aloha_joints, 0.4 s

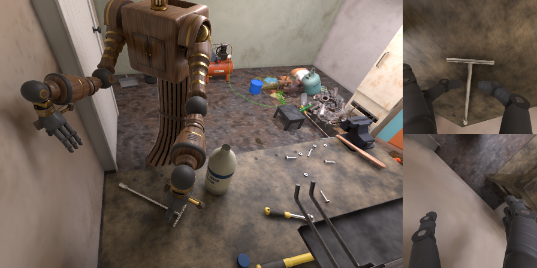R joints 52 -16 62 -11 -115 -82, 680 -81 135, 0 0 -100, 0 100 0, 126, tips 0 -75 145, 23 74 147, 0 74 147, -23 74 147. L joints 55 24 37 -159 97 -17, 682 465 43, 0 -14 -99, 100 1 0, 26, tips 0 23 129, 23 -103 129, 0 -20 130, -23 -103 129. Torso joints 807. Camera 984 655 790, -67 -26 -70, -43 90 8
[0.968, 0.410, 0.641, -2.782, 1.689, -0.301, 0.20, 0.000, 0.023, 0.129, 0.023, -0.103, 0.129, 0.000, -0.020, 0.130, -0.023, -0.103, 0.129, 0.911, -0.288, 1.079, -0.193, -2.003, -1.423, 1.00, 0.000, -0.075, 0.145, 0.023, 0.074, 0.147, 0.000, 0.074, 0.147, -0.023, 0.074, 0.147, 0.807]

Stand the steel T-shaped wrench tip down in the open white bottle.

[0.968, 0.394, 0.540, -2.792, 1.589, -0.324, 0.11, 0.000, 0.019, 0.128, 0.023, -0.102, 0.129, 0.000, -0.015, 0.129, -0.023, -0.102, 0.129, 0.911, -0.288, 1.078, -0.193, -2.002, -1.423, 1.00, 0.000, -0.075, 0.145, 0.023, 0.074, 0.147, 0.000, 0.074, 0.147, -0.023, 0.074, 0.147, 0.807]
